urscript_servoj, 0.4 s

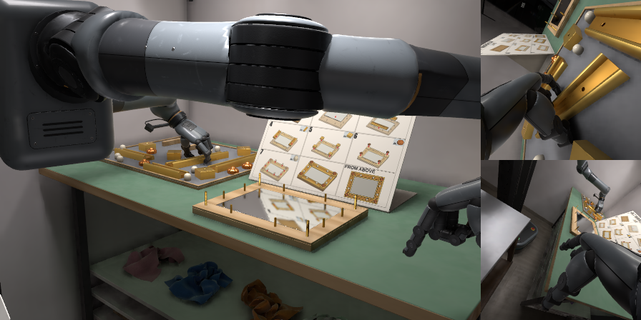R joints 33 86 -38 70 128 -94 -105, 455 -526 104, -1 1 -100, -10 100 1, 71, tips 17 -13 122, 29 105 124, 6 43 75, -13 40 67. L joints 17 57 -6 77 93 -66 -86, 595 452 13, 35 6 -94, -33 94 -6, 32, tips 17 -13 110, 27 -80 111, 6 -44 75, -13 -40 67. Torso joints 627. Base. Camera -112 -860 393, 53 81 -25, 84 -55 1
servoj([0.5799, 1.5093, -0.6640, 1.2255, 2.2327, -1.6439, -1.8256]) # right
rq_move(68) # right
set_thumb([0.017, -0.013, 0.122]) # right
set_index([0.029, 0.105, 0.124]) # right
set_middle([0.006, 0.043, 0.075]) # right
set_ring([-0.013, 0.040, 0.067]) # right
servoj([0.2892, 0.9865, -0.1122, 1.3456, 1.6236, -1.1493, -1.5093]) # left
rq_move(169) # left
set_thumb([0.017, -0.013, 0.110]) # left
set_index([0.027, -0.080, 0.111]) # left
set_middle([0.006, -0.044, 0.075]) # left
set_ring([-0.013, -0.040, 0.067]) # left
set_torso([0.627])
set_base([0.000, 0.000, 0.0000])

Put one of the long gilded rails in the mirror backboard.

servoj([0.5813, 1.5088, -0.6641, 1.2260, 2.2320, -1.6444, -1.8238]) # right
rq_move(69) # right
servoj([0.2914, 0.9817, -0.1148, 1.3358, 1.6249, -1.1497, -1.5164]) # left
rq_move(187) # left
set_thumb([0.018, -0.018, 0.108]) # left
set_index([0.027, -0.072, 0.109]) # left
set_base([0.000, 0.000, -0.0003])
